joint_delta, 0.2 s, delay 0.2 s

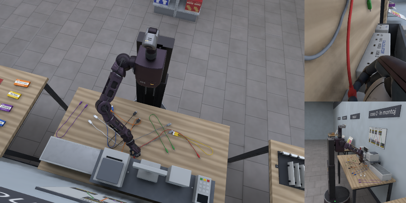R joints 66 18 -124 73 142 22 -112, 551 17 824, 72 -2 -70, 3 100 1, 3, tips 13 27 91, 16 46 93, 6 38 52, -9 36 47, -18 35 43. Torso joints 771. Base. Camera 738 105 2210, -43 -4 -90, -21 98 6

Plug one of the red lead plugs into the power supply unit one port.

R496499512479485482511497t504522484i506476477m500500500r500499500l500500500 B500500500
